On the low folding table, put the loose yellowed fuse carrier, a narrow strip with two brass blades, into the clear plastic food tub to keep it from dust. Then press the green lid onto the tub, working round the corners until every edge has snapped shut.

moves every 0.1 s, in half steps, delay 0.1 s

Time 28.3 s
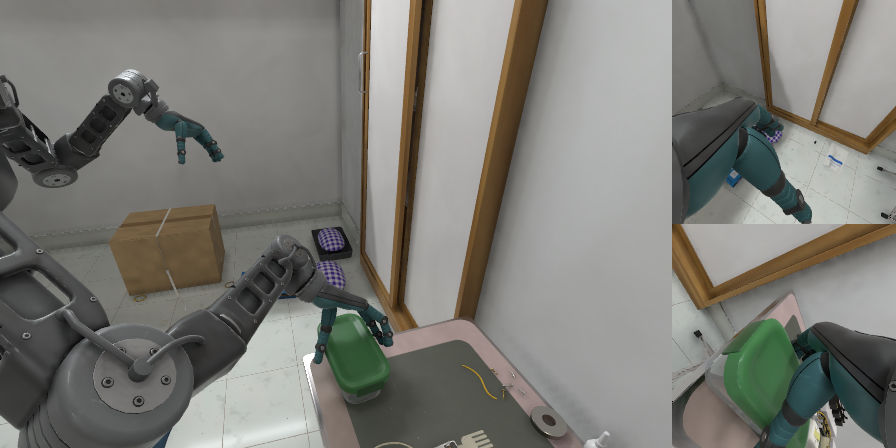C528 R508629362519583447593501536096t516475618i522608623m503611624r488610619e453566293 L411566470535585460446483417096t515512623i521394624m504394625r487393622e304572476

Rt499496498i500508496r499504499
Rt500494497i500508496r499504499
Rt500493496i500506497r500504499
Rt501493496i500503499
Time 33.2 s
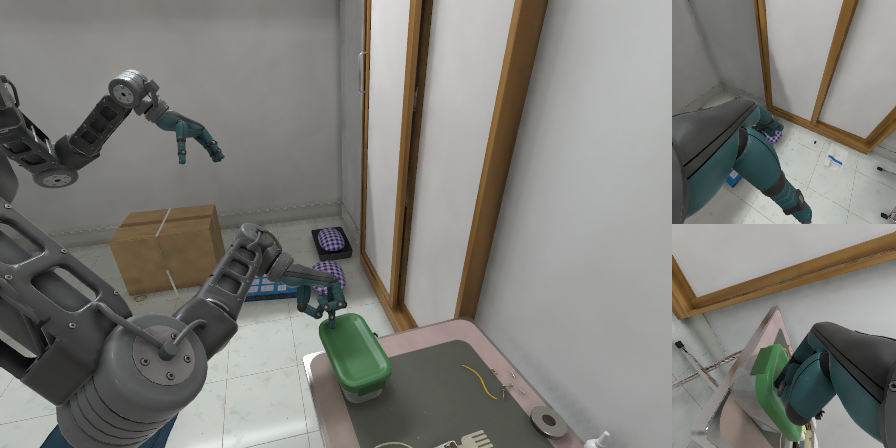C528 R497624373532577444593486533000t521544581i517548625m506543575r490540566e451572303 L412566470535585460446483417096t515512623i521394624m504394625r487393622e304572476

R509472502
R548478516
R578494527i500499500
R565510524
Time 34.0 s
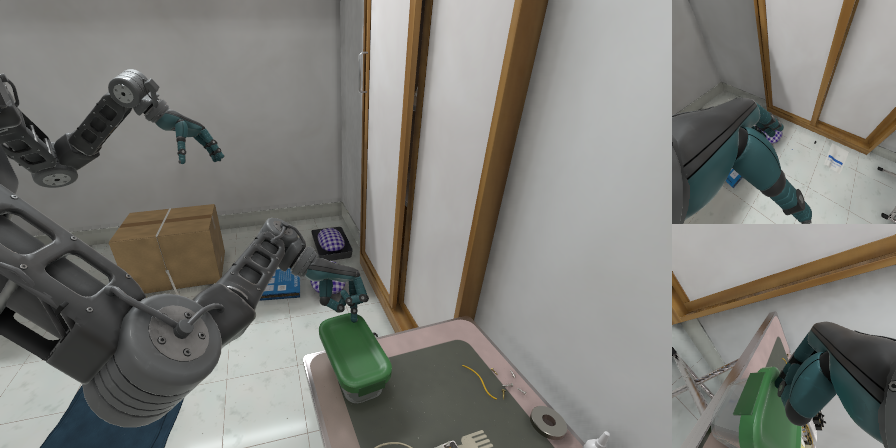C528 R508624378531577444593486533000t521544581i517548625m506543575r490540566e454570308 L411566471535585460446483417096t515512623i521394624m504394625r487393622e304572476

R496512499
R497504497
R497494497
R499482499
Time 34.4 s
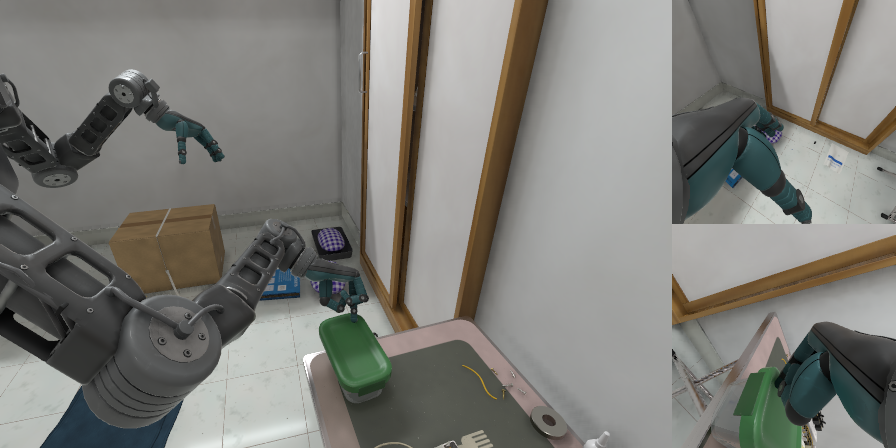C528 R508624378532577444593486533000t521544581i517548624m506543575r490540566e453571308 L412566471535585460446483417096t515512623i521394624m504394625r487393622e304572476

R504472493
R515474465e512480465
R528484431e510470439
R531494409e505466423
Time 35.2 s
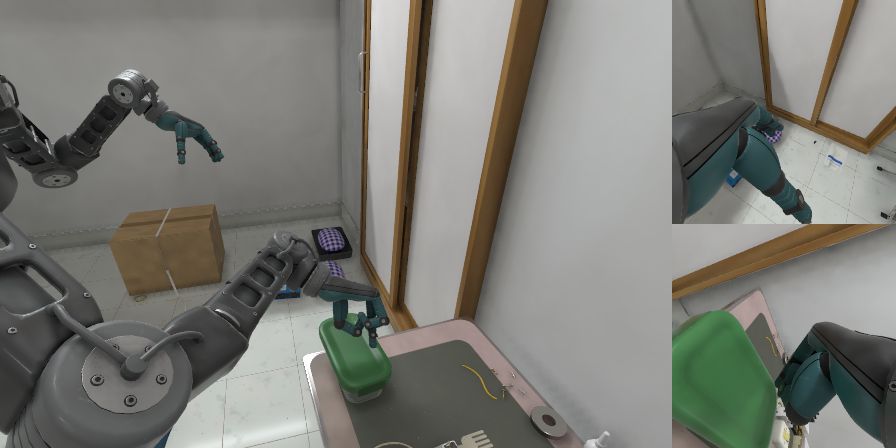C528 R516619355531577444593486533000t521544581i517548625m506543575r490540566e455562290 L411566470535585460446483417096t515512623i521394624m504394625r487393622e304572476

R507526477
R496530502
R493526507
R492522506
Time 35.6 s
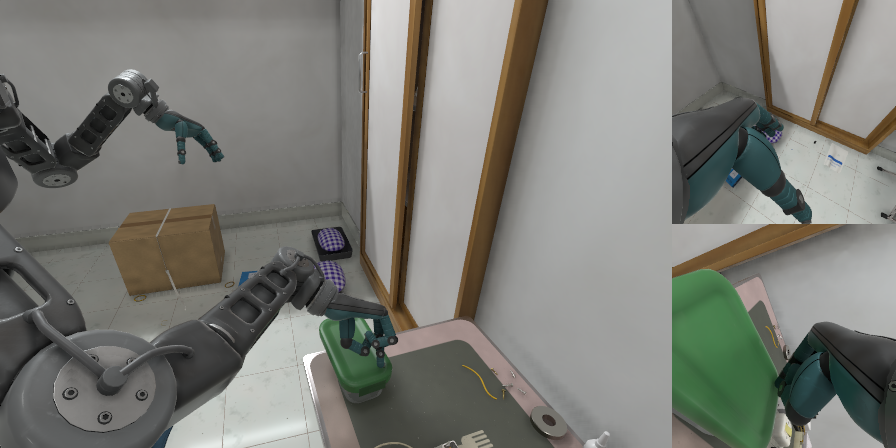C528 R519623350532577444593485533000t521544581i517548625m506543575r490540566e454560285 L412566470535585460446483417096t515512623i521394624m504394625r487393622e304572476

hold
R487512502
R490502502
R494490500
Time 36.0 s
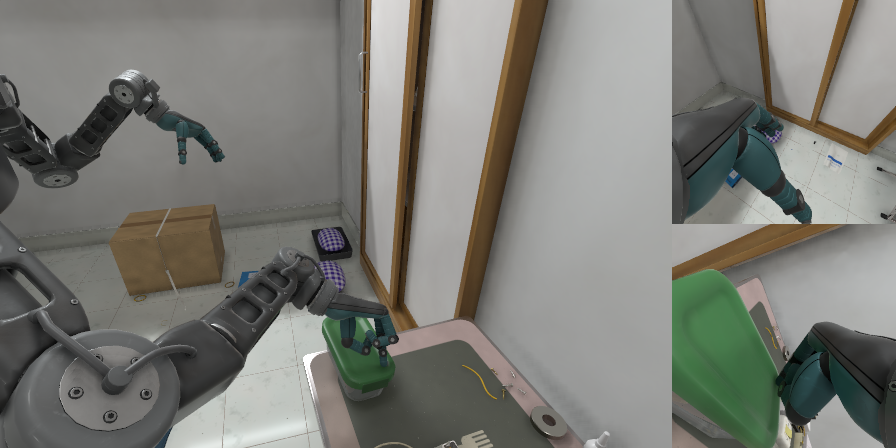C528 R519623350532577444593485533000t521544581i517551626m506543575r490540566e454560286 L412566470535585460446483417096t515512623i521394624m504394625r487393622e304572476

R490480499i501496499
R457480485
R424492471i500499500
R432512474i500501500
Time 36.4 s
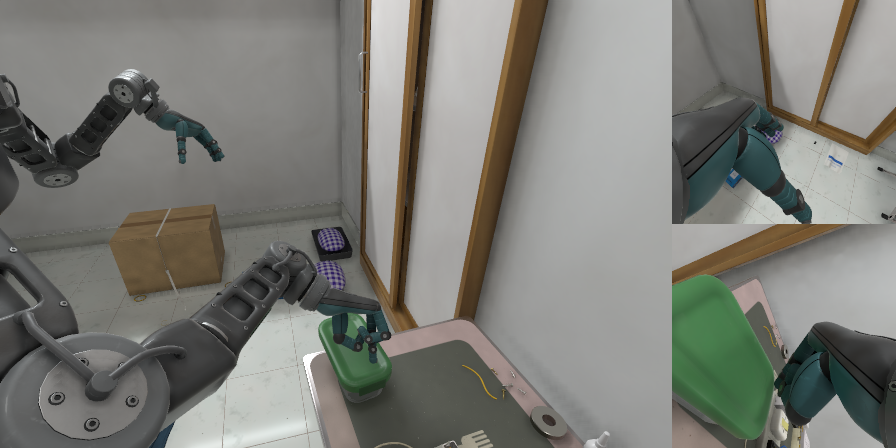C528 R513620349532577445593486533000t521544581i518547624m506543575r490540566e453559283 L412566471535585460446484417096t515512623i521394624m504394625r487393622e304572476

R468526487
R497530503
R503524508e502508513
R500516506i499503501
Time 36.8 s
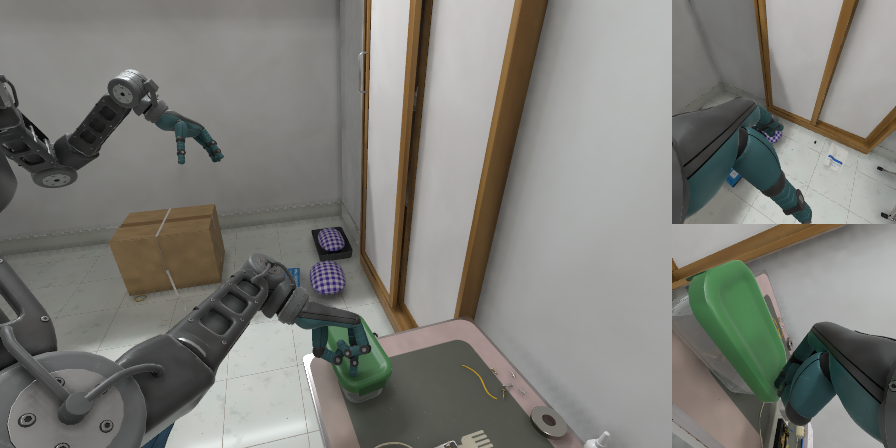C528 R507624346532577444593485533000t521544581i518546624m506543575r490540566e451559280 L411566470535585460446484417096t515512623i521394624m504394625r487393622e304572476

R494514500i499504502
R493506499
R496496499i499503501
R500484497
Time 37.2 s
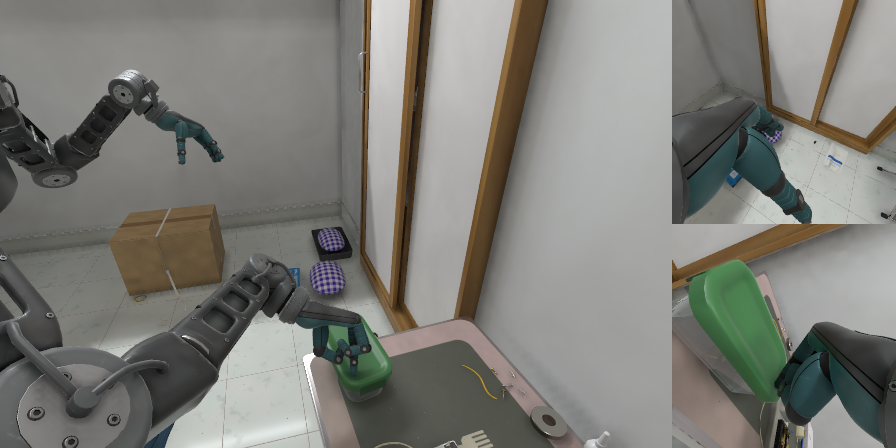C528 R507624346532577444593485533000t521544581i517547624m506543575r490540566e452559281 L411567470535585460446483417096t515512623i521394624m504394625r487393622e304572476

R503474497
R503478497i500499500
Ri500500501
hold
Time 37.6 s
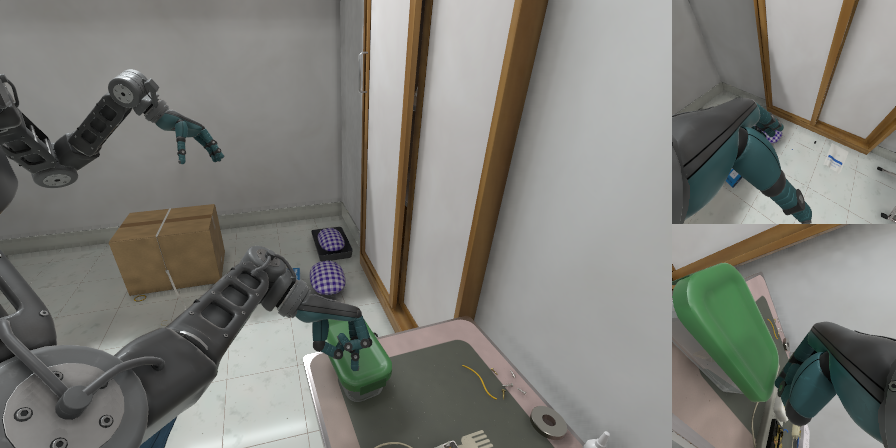C528 R507620346531577444593486533000t521544581i517548625m506543575r490540566e452557279 L412566470535585460446483417096t515512623i521394624m504394625r487393622e304572476

hold
R500480503
R500458506
R498432520
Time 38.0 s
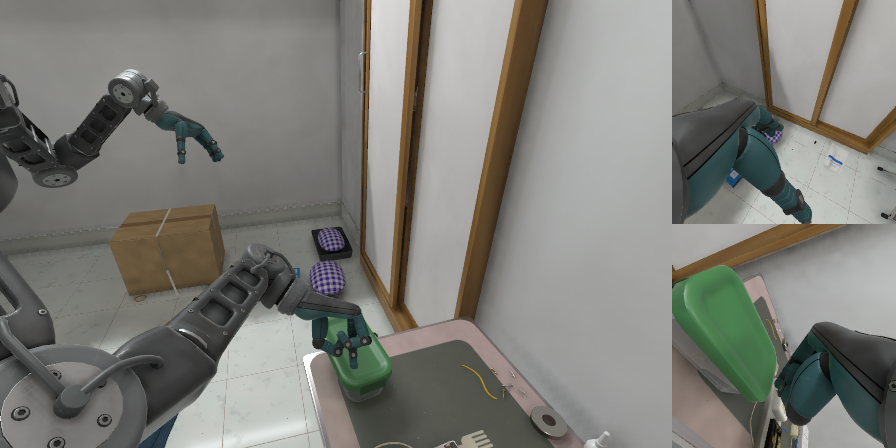C528 R507618346531577445593486533000t521544581i517547624m506543575r490540566e452557279 L411566471535585460446483417096t515512623i521394624m504394625r487393622e304572476

R494420540
R488416567
R484422583
R482428589e528520576
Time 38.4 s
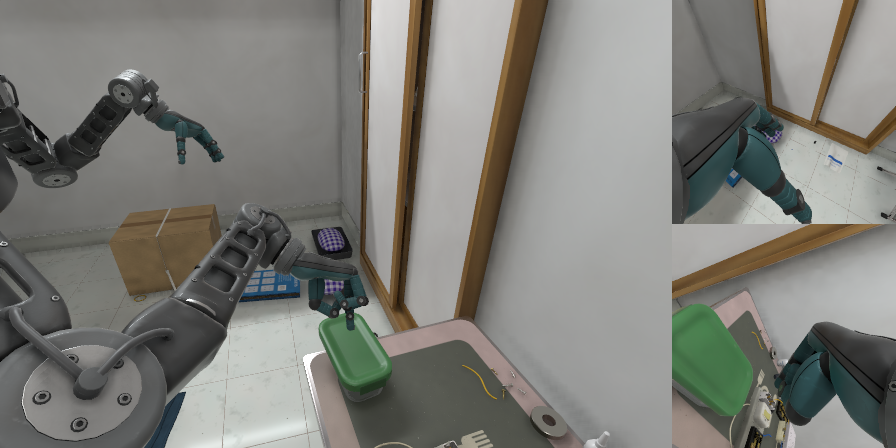C528 R505602355531577445593486533000t521544581i517547624m506543575r490540566e455556282 L411566470535585460446483417096t515512623i521394624m504394625r487393622e304572476

R484432583
R489444566
R491462546
R494480524
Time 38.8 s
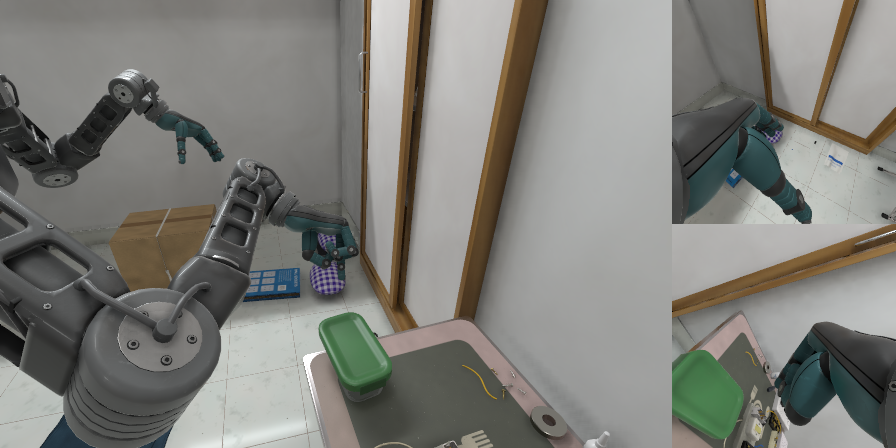C528 R502590371531577445593486533000t521544581i517547624m506543575r490540566e460560297 L411566471535585461446484417096t515512623i521394624m504394625r487393622e304572476

hold
hold
hold
hold
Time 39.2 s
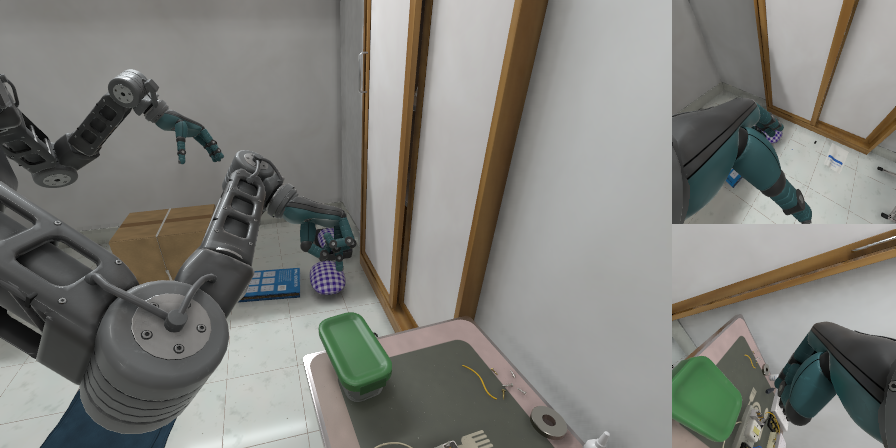C528 R501588373531577444593486533000t521544581i517547624m506543575r490540566e460560301 L411566470535585460446483417096t515512623i521394624m504394625r487393622e304572476

hold
Rt500500508i499509503m500500504r500500501
Rt498492529i499527505m499503520r500498513
Rt495468542i500545503m498524542r498510539
Rt495450532i503546498m498555543r497547553
Rt497456514i503527497m499552527r496564539
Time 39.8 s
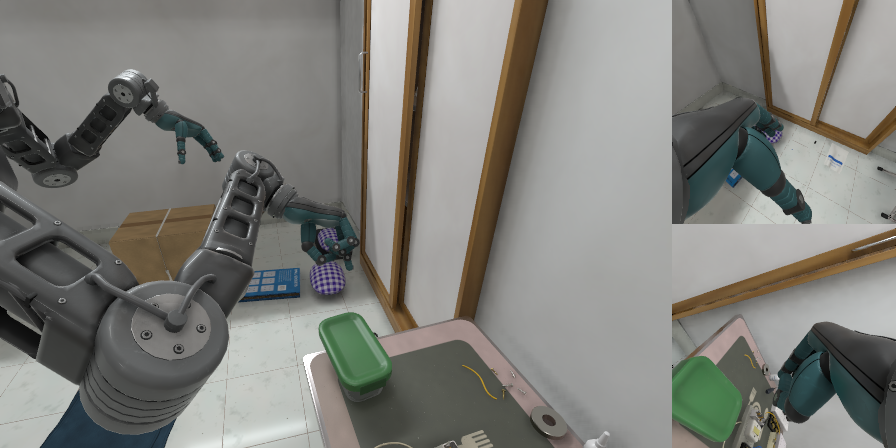C528 R501588373531577444593486533010t519535610i516573629m505548599r490538584e460560300 L411566470535585460446483417096t515512623i521394624m504394625r487393622e304572476

Rt499473500i504516496m500534507r499547515
Rm500516500r501521500
Rt499495499r501511498
Rm500505500
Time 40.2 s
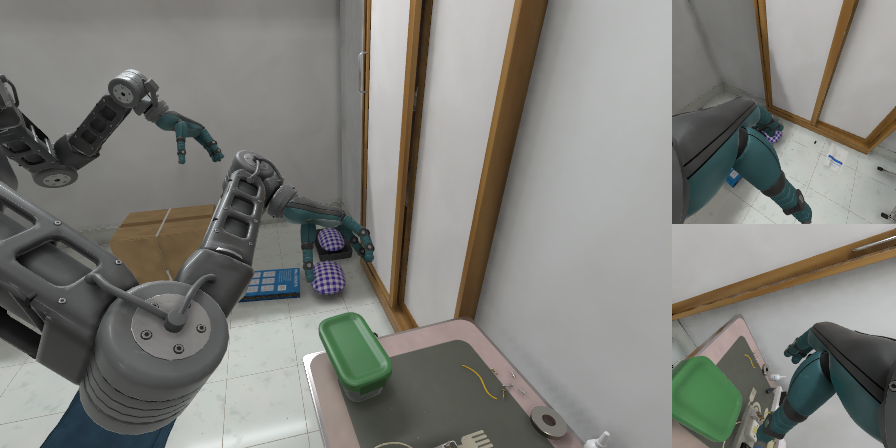C528 R501588373531577444593486533096t516490623i521603625m504602625r487599623e460560300 L411566470535585460446483417096t515512623i521394624m504394625r487393622e304572476

Rt500499500
hold
hold
hold
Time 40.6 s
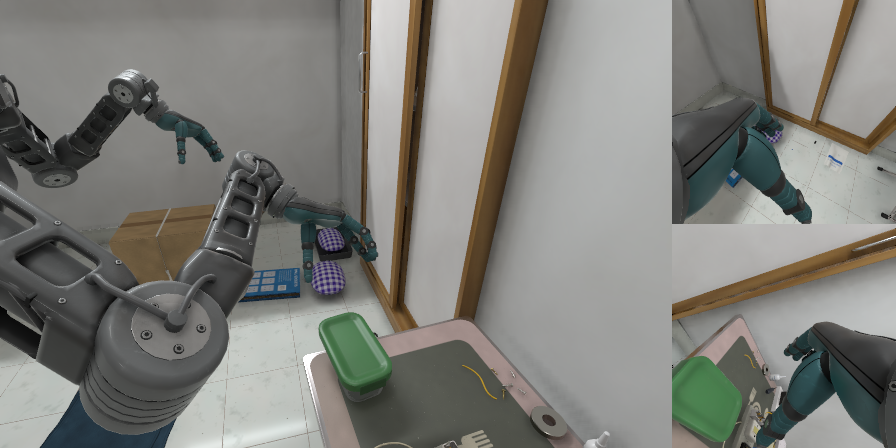C528 R501588373531577445593486533096t515488623i521604625m504606625r487607622e460560300 L411566470535585460446483417096t515512623i521394624m504394625r487393622e304572476

hold
hold
hold
hold
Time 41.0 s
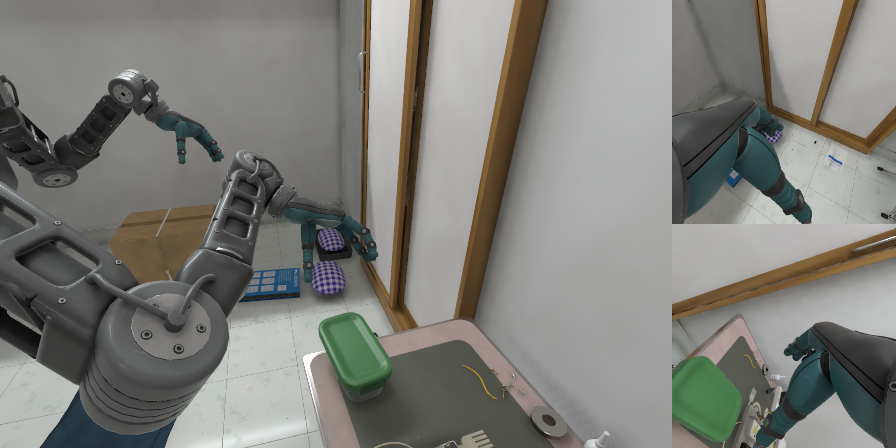C528 R501588373531577445593486533096t515488623i521604625m504606625r487607622e460560300 L411566470535585460446483417096t515512623i521394624m504394625r487393622e304572476

hold
hold
hold
hold
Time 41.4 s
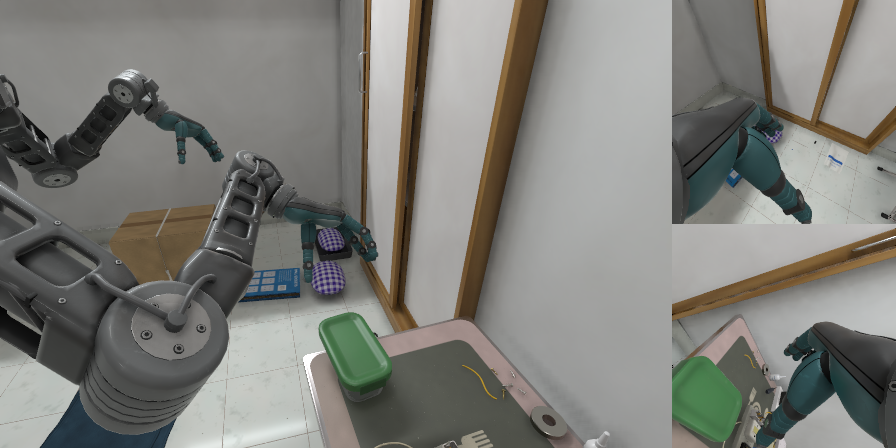C528 R501588373531577445593486533096t515488623i521604625m504606625r487607622e460560300 L411566470535585460446483417096t515512623i521394624m504394625r487393622e304572476

done
